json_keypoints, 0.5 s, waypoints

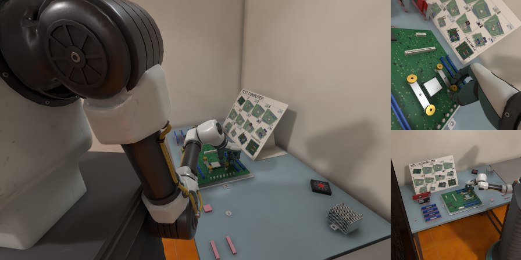R 469 -320 57, 2 -2 -100, 77 -63 3, 21, tips 15 29 125, 23 65 125, 6 65 125, -10 40 63, -22 40 58. Base. Camera -192 -312 510, 90 16 -41, 15 -99 -6
{"arm": {"points": [466.6, -317.8, 176.7, 453.6, -307.5, 56.1, 485.0, -333.2, 57.4], "thumb": [14.9, 29.1, 124.6], "index": [23.5, 64.5, 125.3], "middle": [6.2, 64.8, 125.0], "ring": [-9.8, 39.9, 62.9], "little": [-21.7, 39.6, 57.8]}, "base": [0.0, 0.0, 0.000]}

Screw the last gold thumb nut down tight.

{"arm": {"points": [465.0, -322.1, 176.8, 449.9, -327.7, 56.2, 488.1, -314.1, 57.6], "thumb": [14.4, 29.0, 124.5], "index": [23.4, 64.6, 125.3], "middle": [6.4, 65.1, 124.9], "ring": [-9.8, 39.9, 66.1], "little": [-21.4, 39.3, 59.8]}}
